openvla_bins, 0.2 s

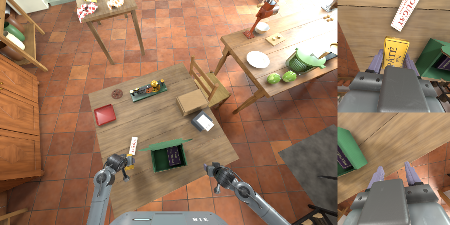R 264 339 779, 0 16 99, 100 -1 1, 60. L -260 323 800, -1 36 93, 97 -23 10, 56. Base. Head 0 69. Camera 986, 0 -36 -93

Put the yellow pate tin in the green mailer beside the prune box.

128 128 128 128 128 128 162 157 140 119 129 132 134 144 128 128 128 128 128
